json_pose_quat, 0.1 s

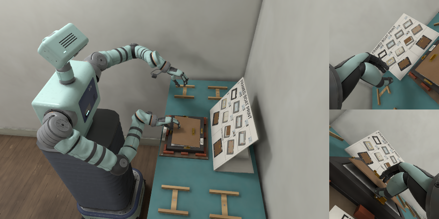R 492 74 55, 62 1 -78, 78 0 62, 25, tips 12 19 104, 20 57 105, 5 56 105. L 512 242 222, 33 -5 -94, -93 13 -34, 21, tips 13 -22 104, 20 -56 106, 6 -56 105. Base. Camera 573 -752 1017, -12 70 -70, 99 12 -4
{"right": {"position": [0.492, 0.074, 0.055], "rotation": [0.231, 0.666, 0.670, 0.235], "gripper": 0.025, "thumb": [0.012, 0.019, 0.104], "index": [0.020, 0.057, 0.105], "middle": [0.005, 0.056, 0.105]}, "left": {"position": [0.512, 0.242, 0.222], "rotation": [0.111, -0.645, 0.745, -0.129], "gripper": 0.021, "thumb": [0.013, -0.022, 0.104], "index": [0.020, -0.056, 0.106], "middle": [0.006, -0.056, 0.105]}, "base": [0.000, 0.000, 0.000]}

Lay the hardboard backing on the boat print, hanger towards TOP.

{"right": {"position": [0.481, 0.073, 0.057], "gripper": 0.023, "thumb": [0.013, 0.019, 0.104], "index": [0.020, 0.056, 0.105]}, "left": {"rotation": [0.112, -0.645, 0.745, -0.129]}}
